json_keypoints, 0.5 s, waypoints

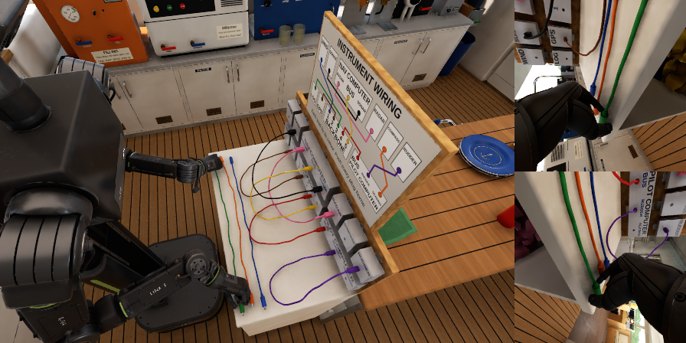R 324 -285 811, -1 -66 -75, 100 -2 0, 12, tips 12 22 104, 13 57 105, 6 36 62, -8 34 55, -18 33 50. L 320 256 810, -4 66 -75, -100 -7 0, 13, tips 13 -21 104, 12 -58 105, 6 -37 62, -9 -34 55, -18 -33 49. Base. Camera 353 -406 1661, 13 56 -82, 97 -24 -1
{"right": {"points": [325.1, -205.9, 901.1, 307.8, -284.5, 810.6, 339.6, -285.0, 810.6], "thumb": [11.8, 21.9, 104.5], "index": [12.6, 56.6, 104.9], "middle": [5.6, 36.1, 62.0], "ring": [-8.4, 34.3, 55.0], "little": [-18.0, 32.9, 49.9]}, "left": {"points": [325.3, 177.0, 900.8, 303.5, 254.6, 810.3, 336.6, 256.9, 810.4], "thumb": [12.6, -21.4, 104.1], "index": [12.2, -57.5, 105.1], "middle": [5.7, -36.9, 61.9], "ring": [-8.5, -33.9, 55.4], "little": [-18.4, -33.3, 49.5]}, "base": [0.0, 0.0, 0.000]}

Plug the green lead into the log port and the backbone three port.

{"right": {"points": [323.9, -206.6, 899.6, 312.7, -285.5, 809.1, 334.6, -285.5, 809.1], "thumb": [12.6, 29.9, 104.6], "index": [13.4, 50.9, 105.2], "middle": [5.5, 36.3, 61.7], "ring": [-8.5, 34.4, 53.4], "little": [-17.4, 32.9, 49.3]}, "left": {"points": [326.1, 177.2, 900.8, 307.3, 254.9, 810.3, 333.6, 256.7, 810.3], "thumb": [12.6, -25.4, 104.1], "index": [13.3, -50.7, 105.4], "middle": [5.7, -37.0, 62.0], "ring": [-8.6, -33.9, 55.5], "little": [-17.7, -33.3, 48.8]}, "base": [0.3, 0.0, 0.000]}
